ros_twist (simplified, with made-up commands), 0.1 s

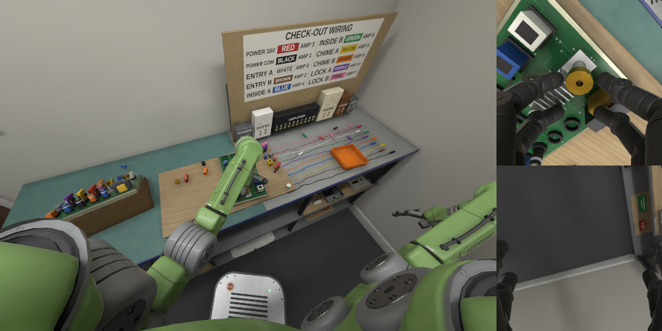R 319 -543 126, 0 0 -100, 98 20 0, 126, tips 18 -74 147, 18 74 147, -18 74 147, -18 -74 147. L 478 56 76, 4 8 -100, -91 41 0, 30, tips 19 23 147, 18 -23 146, -18 -23 146, -18 23 147. Base. Camera 107 5 710, 62 6 -79, 9 -100 0

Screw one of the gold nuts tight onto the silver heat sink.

right_twist: {linear: {x: 0.000, y: 0.000, z: 0.000}, angular: {x: 0.00, y: 0.00, z: 0.00}}
right_gripper: {position: 0.126}
right_thumb: {thumb_x: 0.000, thumb_y: 0.000, thumb_z: 0.000}
right_index: {index_x: 0.000, index_y: 0.000, index_z: 0.000}
right_middle: {middle_x: 0.000, middle_y: 0.000, middle_z: 0.000}
right_ring: {ring_x: 0.000, ring_y: 0.000, ring_z: 0.000}
left_twist: {linear: {x: -0.039, y: -0.005, z: 0.002}, angular: {x: -0.01, y: 0.08, z: 2.26}}
left_gripper: {position: 0.030}
left_thumb: {thumb_x: 0.000, thumb_y: 0.000, thumb_z: 0.000}
left_index: {index_x: 0.000, index_y: 0.000, index_z: 0.000}
left_middle: {middle_x: 0.000, middle_y: 0.000, middle_z: 0.000}
left_ring: {ring_x: 0.000, ring_y: 0.000, ring_z: 0.000}
cmd_vel: {linear: {x: 0.000, y: 0.000}, angular: {z: 0.00}}
